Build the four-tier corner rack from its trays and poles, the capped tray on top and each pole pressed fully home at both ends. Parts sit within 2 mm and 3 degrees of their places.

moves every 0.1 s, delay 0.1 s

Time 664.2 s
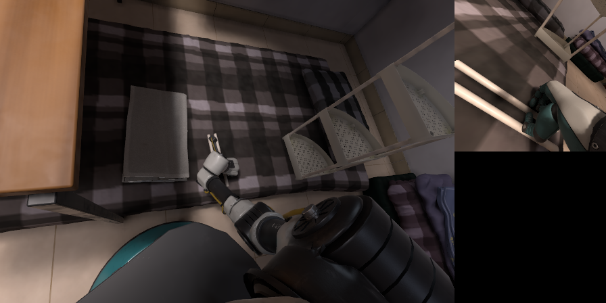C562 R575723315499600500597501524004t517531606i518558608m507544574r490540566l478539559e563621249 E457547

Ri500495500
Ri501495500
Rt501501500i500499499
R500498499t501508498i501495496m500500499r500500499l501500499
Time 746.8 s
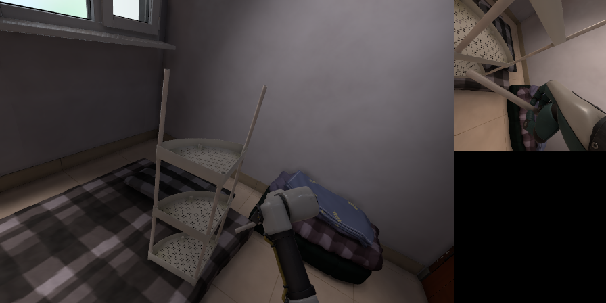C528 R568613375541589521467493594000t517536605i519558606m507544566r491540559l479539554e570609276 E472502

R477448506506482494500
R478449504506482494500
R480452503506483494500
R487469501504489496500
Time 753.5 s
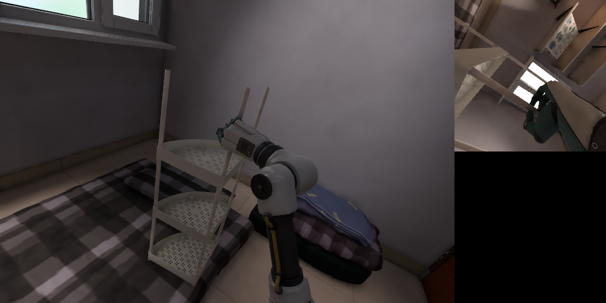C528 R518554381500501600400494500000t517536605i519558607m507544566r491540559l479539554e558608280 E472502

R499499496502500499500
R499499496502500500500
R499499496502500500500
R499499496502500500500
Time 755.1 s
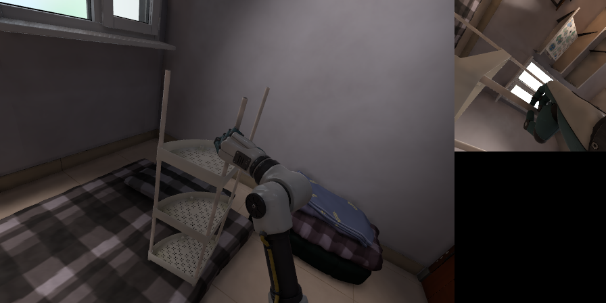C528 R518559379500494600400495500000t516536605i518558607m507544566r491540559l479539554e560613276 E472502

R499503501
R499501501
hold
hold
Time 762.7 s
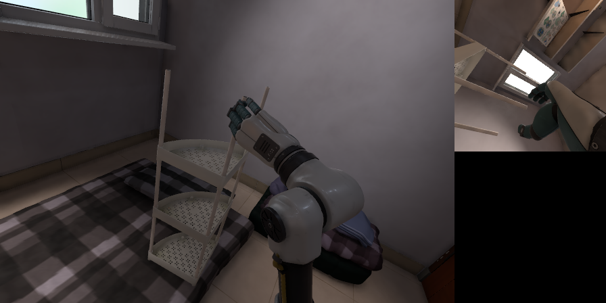C528 R527535356515498599404474514053t515515624i521583626m504584625r488584622l473579610e558611278 E472502

R520477492498510517500t500502500i500495500m500495500r500495500l500498500
R519479494498510517500t500498500i500499500m500499500r500496500
R519481496498510517500t500507499i500496499m500499500
R519482498498509517500t500502500i500498500m500497500
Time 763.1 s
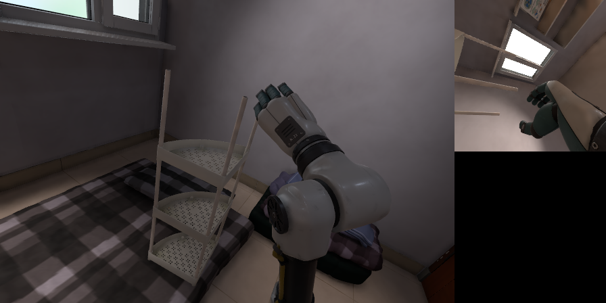C528 R536527353528506596416453528044t515517624i521576626m504577625r488576622l473577609e553607282 E472502

R518483499498509517500t500507499i500495500
R518483500498509517500t500498500i500501500
R516484501497509517500t500498500i500501500
R517484502498509518500
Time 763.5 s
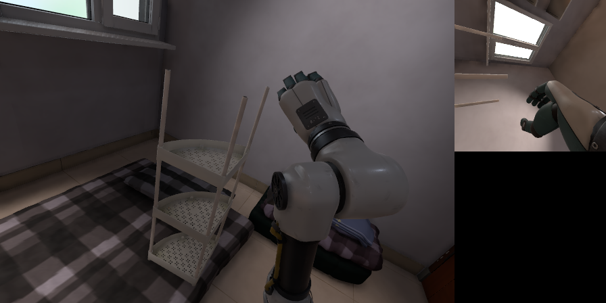C528 R544521353537517591434435539037t515521624i521573625m504574625r488575622l473577609e549602286 E472502

R516485503498509518500
R515486504498508517500
R515485504498508517500
R515485504498509517500
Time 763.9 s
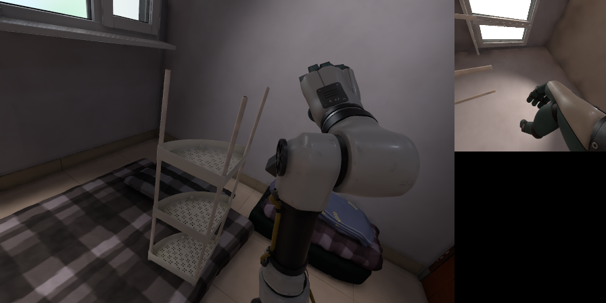C528 R551517355541530586458423548039t515520624i521574625m504574625r488575622l473577609e545595290 E472502

R514486504498509517500
R513486504498509517500
R513486504498509517500
R513485503499509517500
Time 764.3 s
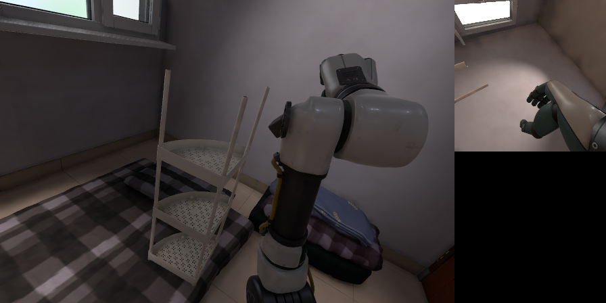C528 R557512357543544579485417554039t515520624i521574625m504574625r488575622l473577609e541586294 E472502

R513486503499509517500
R513486503499509517500
R512486503498509517500
R512485502499510517500
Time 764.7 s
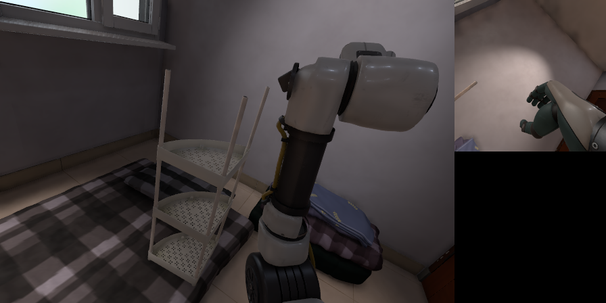C528 R563508358540555573513418555039t515520624i521574625m504574625r488575622l473577609e539575298 E472502

R512485501499510516500
R512485500499510516500
R512485499499511516500
R511485498499511516500
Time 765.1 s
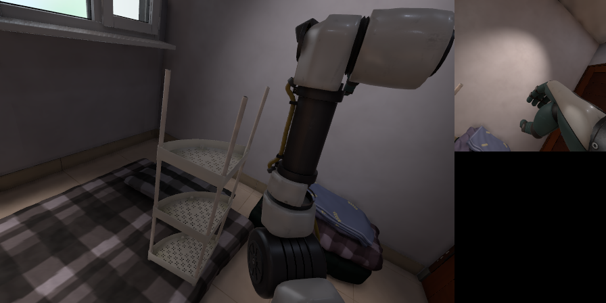C528 R568503359535566567540425553039t515520624i521574625m504574625r488575622l473577609e537564300 E472502

R511486497499511515500
R511486496500511515500
R510487495500511513500
R507489495500508510500
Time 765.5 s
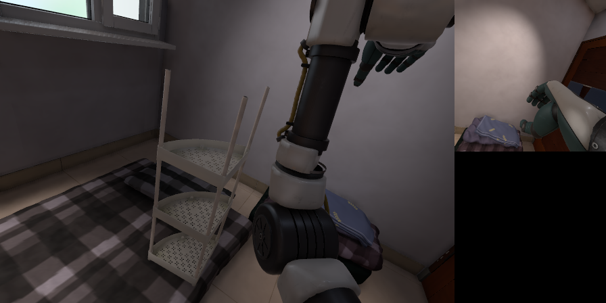C528 R572498358530573561563437545039t515520624i521574625m504574625r488575622l473577609e537553300 E472502

R504492496500506507500
R502495497500503504500
hold
hold
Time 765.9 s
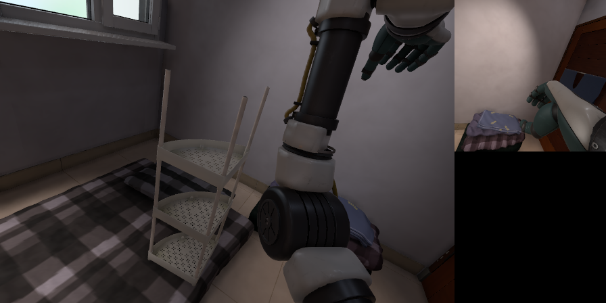C528 R574496357527576559571443541039t515520624i521574625m504574625r488575622l473577609e537549300 E472502

hold
B500500503
B500500507
B499500513
B498499519
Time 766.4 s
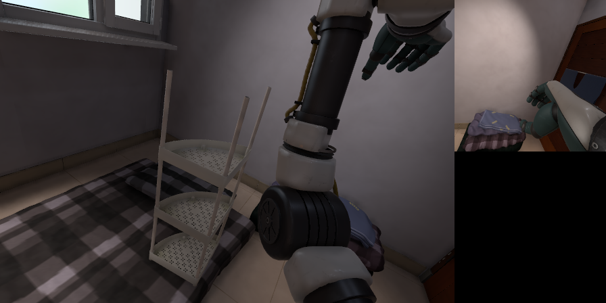C528 R574496357527576559571443541039t515520624i521574625m504574625r488575622l473577609e536549300 E472502

B498499525
B498499530
B498499535
B498499541
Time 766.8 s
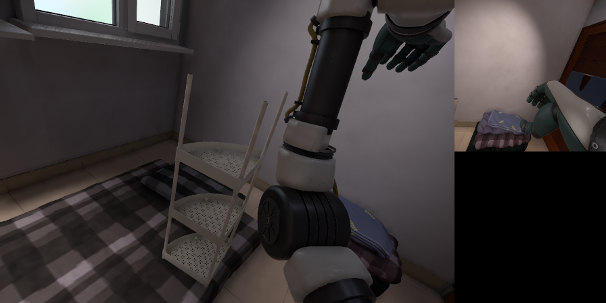C528 R574496357527576559571443541039t515520624i521574625m504574625r488575622l473577609e535549300 E472502

B497499546
B497499550
B496499555
B496499559
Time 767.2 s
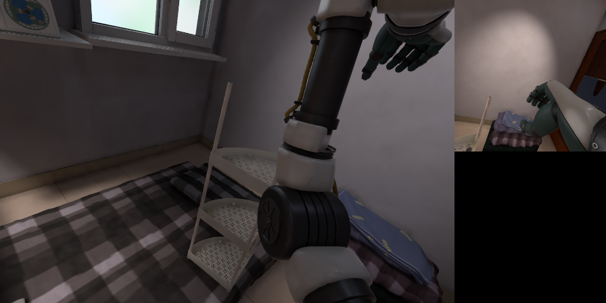C528 R574496357527576559571443541039t515520624i521574625m504574625r488575622l473577609e534549300 E472502

B496498564
B496498567
B495498571
B495498575
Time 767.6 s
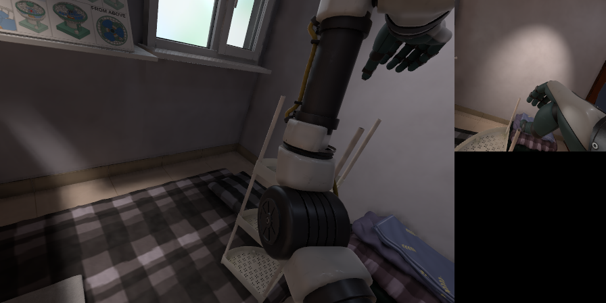C528 R574496357527576559571443541039t515520624i521574625m504574625r488575622l473577609e533549300 E472502

B495498578
B495498581
B495498582
B495498584
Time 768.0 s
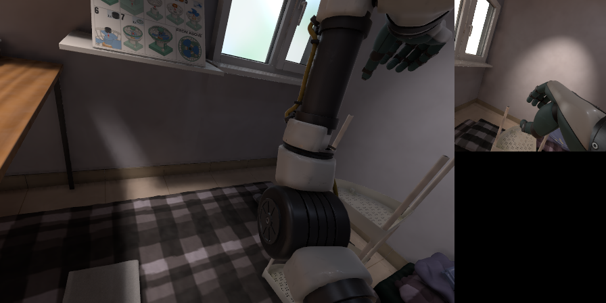C528 R574496357527576559571443541039t515520624i521574625m504574625r488575622l473577609e533549300 E472502

B494498585
B494497587
B494497590
B495497590
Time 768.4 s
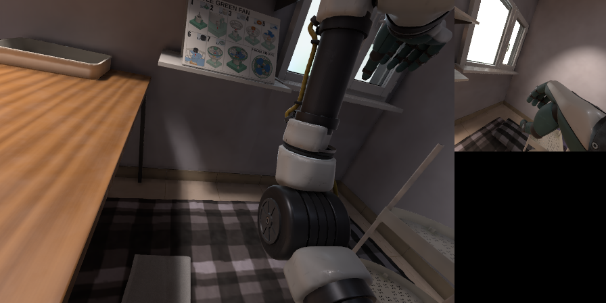C528 R574496357527576559571443541039t515520624i521574625m504574625r488575622l473577609e533549300 E472502

B494498589
B494498589
B494498588
B495497588
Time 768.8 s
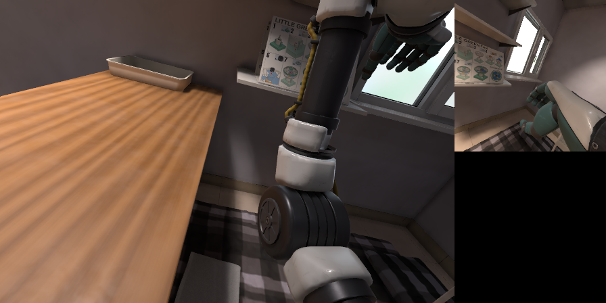C528 R574496357527576559571443541039t515520624i521574625m504574625r488575622l473577609e533549300 E472502

B495497587
B495498585
B494498582
B494498581
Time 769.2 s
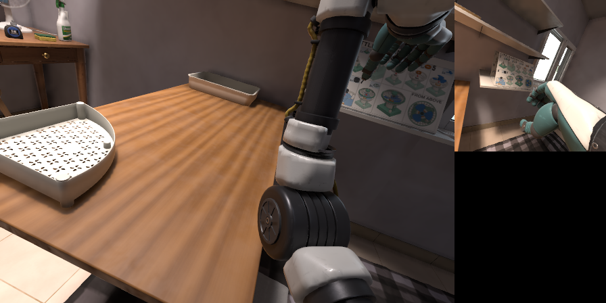C528 R574496357527576559571443541039t515520624i521574625m504574625r488575622l473577609e533549300 E472502

B495498578
B496498575
B495498573
B495498568
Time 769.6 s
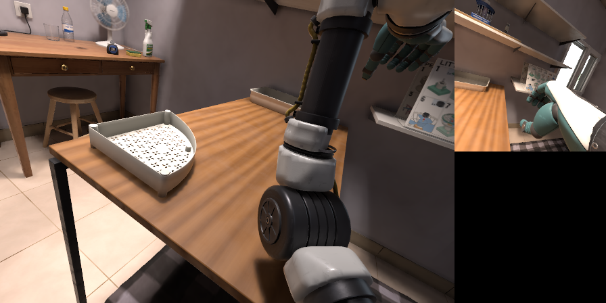C528 R574496357527576559571443541039t515520624i521574625m504574625r488575622l473577609e534549300 E472502

B496498564
B496498561
B496499556
B497499552
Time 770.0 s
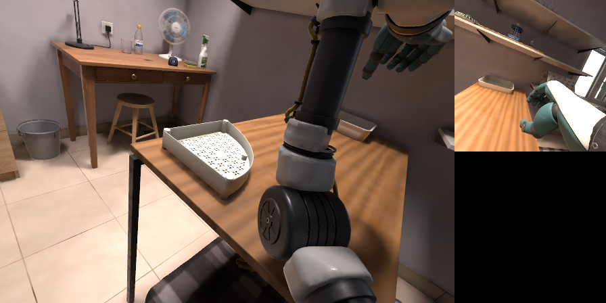C528 R574496357527576559571443541039t515520624i521574625m504574625r488575622l473577609e534549300 E472502

B497499547
B497499542
B498499537
B498499531
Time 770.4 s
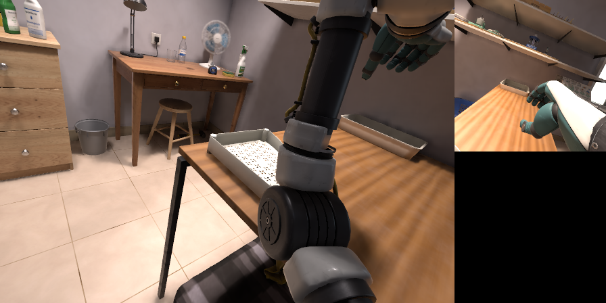C528 R574496357527576559571443541039t515520624i521574625m504574625r488575622l473577609e535549300 E472502

B498499526
B499499521
B499500515
B499500509
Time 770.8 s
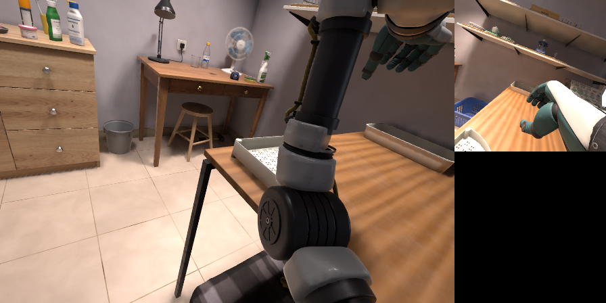C528 R574496357527576559571443541039t515520624i521574625m504574625r488575622l473577609e536549300 E472502

hold
hold
hold
hold
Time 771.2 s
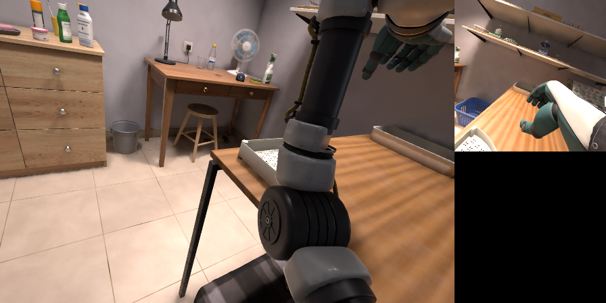C528 R574496357527576559571443541039t515520624i521574625m504574625r488575622l473577609e537549300 E472502

hold
R494504502498499500500
R487512507496499500500
R479522512493499501500
R474528514491498502500
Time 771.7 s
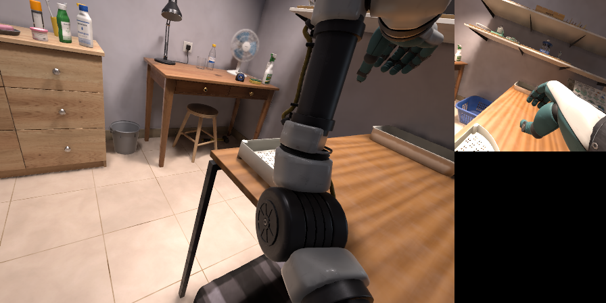C528 R570500359527578556571445544039t515520624i521574625m504574625r488575622l473577609e534551300 E472502

R471533514489499502500
R468536514489500502500
R467538513489501503500
R467538512490502503500
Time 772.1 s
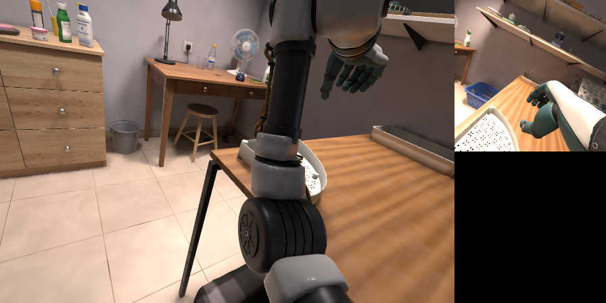C528 R558515365523587544572454552039t515520624i521574625m504574625r488575622l473577609e528556298 E472502

R467537512491502502500
R466537513492501501500
R466538514492499500500
R467538513492497499500
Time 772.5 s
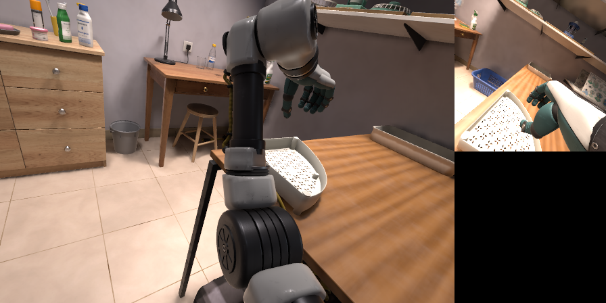C528 R545532371522592531575463556039t515520624i521574625m504574625r488575622l473577609e522561296 E472502

R470536511493496498500
R473533508494496498500
R479526505495497499500
R485518503497497500500
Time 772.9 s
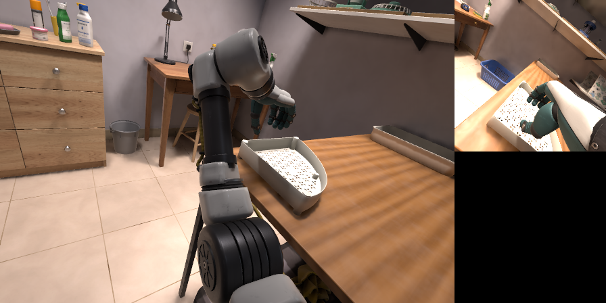C528 R533547375523595523571468563039t515520624i521574625m504574625r488575622l473577609e517565293 E472502

R493508501499498500500
hold
hold
hold
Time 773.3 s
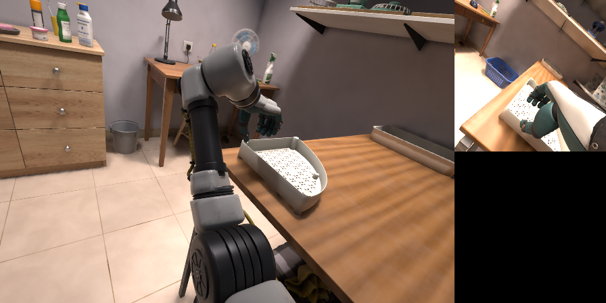C528 R530551376522595522569469565039t515520624i521574625m504574625r488575622l473577609e517567293 E472502

hold
R500507499
R501516499
R501524499
R501524499
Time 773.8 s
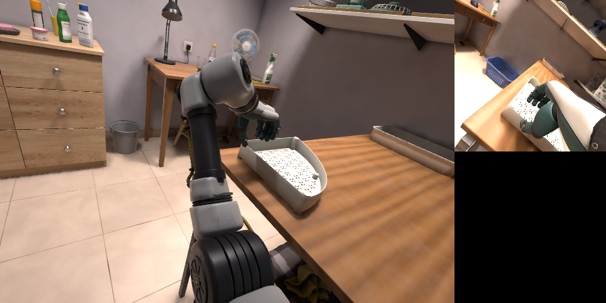C528 R530557376522595522569469565039t515520624i521574625m504574625r488575622l473577609e517572292 E472502

R501523499
R500520499
R500518499
R500515499
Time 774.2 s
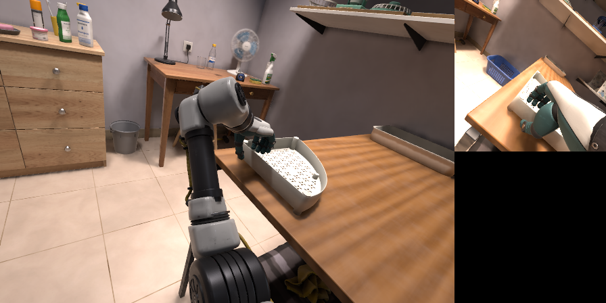C528 R531567377522595522569469565039t515520624i521574625m504574625r488575622l473577609e518579290 E472502

R500509498
hold
hold
hold
Rt500504500i500495500m500495500r500495500l500496500
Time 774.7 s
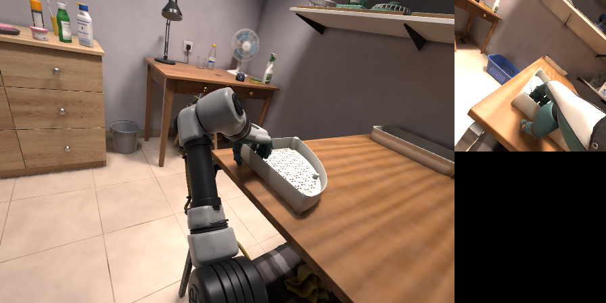C528 R531570376522595522569469565039t515520624i521574625m504574625r488575622l473577609e518581290 E472502

hold
Rt500504500i500495500m500495500r500495500l500496500
Rt500503500i500495500m500495500r500495500l500495500
Rt500503500i500495500m500495500r500495500
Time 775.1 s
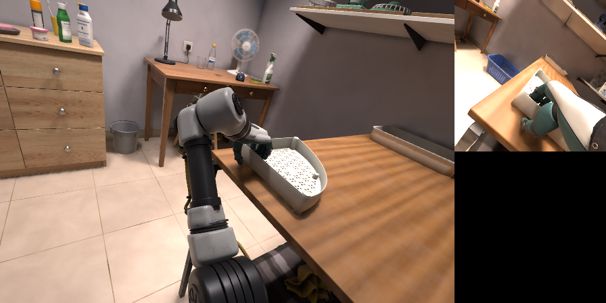C528 R531570376522595522569469565028t515524624i521568625m504568625r488568622l472571609e518581290 E472502

Rt500503500i500495500m500495500r500495500l500495500
Rt500503500i500495500m500495500r500495500l500495500
Rt500504500i500495500m500495500r500495500l500495500
Ri500495500m500495500r500495500l500494500
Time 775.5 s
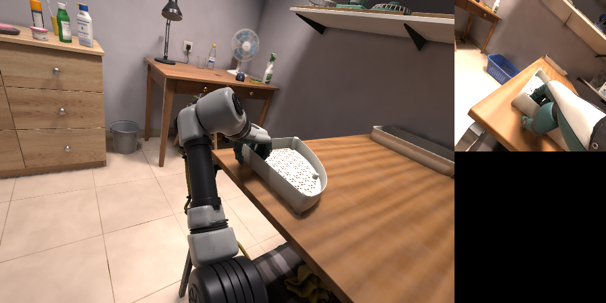C528 R531570376522595522569469565018t515528624i521561626m504561625r488562622l472565609e518581290 E472502

Rt500504500i500494500m500495500r500495500l500494500
Rt499504500i500494500m500495500r500495500l500494500
Rt499504500i500494500m500495500r500495500l500494500
Rt500504500i500494500m500495500r500495500l500494500
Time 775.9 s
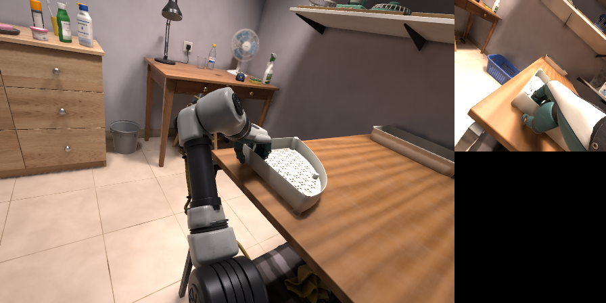C528 R531570376522595522569469565007t515533624i521555626m504555625r488556622l472557610e518581290 E472502

Rt500505500i500499499m500496500r500495500
Rt500505500i500500499
Rt501507498i499494498m500498499r500495500l501495500
Rt502518492i499485495m500496497
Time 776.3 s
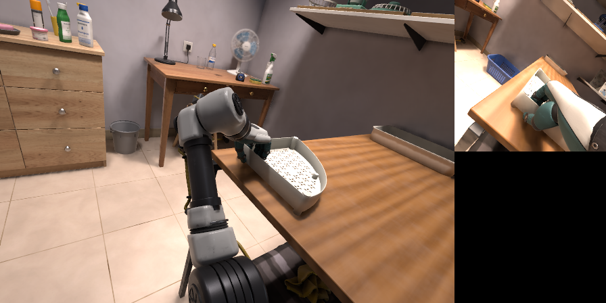C528 R531570376522595522569469565000t515537624i521553626m504551625r487550622l472552610e518581290 E472502

R500498499t504529485i498478491m501492495
Rt504532484i498478490
Rt504532484i497479490m501492496r501494497
Rl501498499
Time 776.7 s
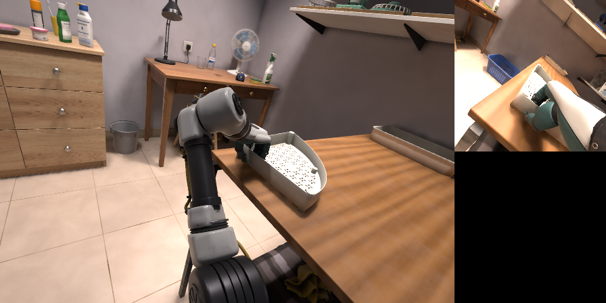C528 R531570376522595521570469565000t515538623i520550625m505549624r487548622l472549610e518581290 E472502

hold
hold
R499490499
R499482499
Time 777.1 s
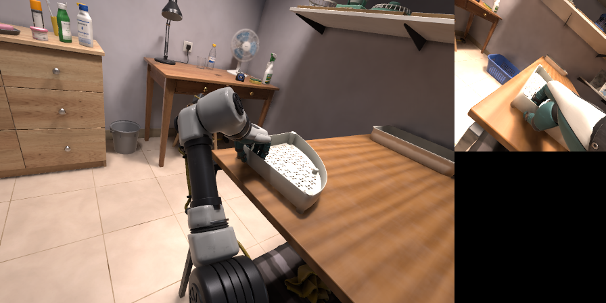C528 R531569376522595521569469565000t516537624i521550625m505548624r487546621l473548609e518580290 E472502

R500475498
R500475498
R500476498
R500479499
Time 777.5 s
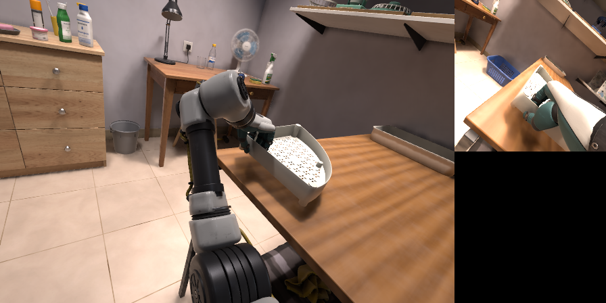C528 R531560376522595522570469565000t516537624i521550625m505548624r487546621l473548609e518574292 E472502

R500487499500500499500
hold
R499497498
R499497498
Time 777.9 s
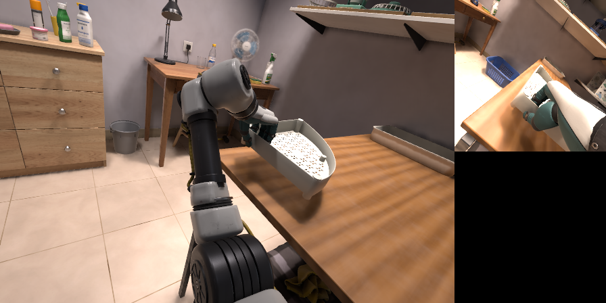C528 R531557376522595521569469565000t516537624i521550625m505548624r487546621l473548609e517571292 E472502

hold
hold
Rt505532484
hold
Rt504532484m499494497
